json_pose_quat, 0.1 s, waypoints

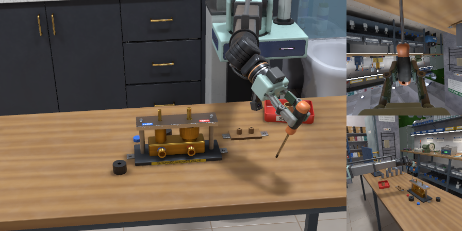R 993 -81 185, 78 45 -44, -50 87 0, 33. Base. Camera 2130 -461 798, -89 6 -46, 8 100 -2
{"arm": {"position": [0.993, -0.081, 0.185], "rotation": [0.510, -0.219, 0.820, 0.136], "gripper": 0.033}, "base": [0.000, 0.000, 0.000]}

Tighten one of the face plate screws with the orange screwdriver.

{"arm": {"position": [0.968, -0.088, 0.185], "rotation": [0.641, -0.194, 0.723, 0.168], "gripper": 0.030}}
